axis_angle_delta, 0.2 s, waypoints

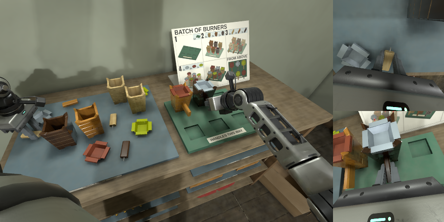R 619 87 910, 50 53 -69, 72 -70 -1, 13. L 205 628 877, 0 0 -100, -86 -51 0, 24. Base. Head 26 45. Camera 113 36 1338, 63 32 -71, 45 -90 0

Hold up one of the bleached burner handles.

right position: 0.0 0.0 -0.1; gripper: 3.6
left position: 0.0 0.0 0.0; gripper: 0.0
base: 0.0 0.0 0.0
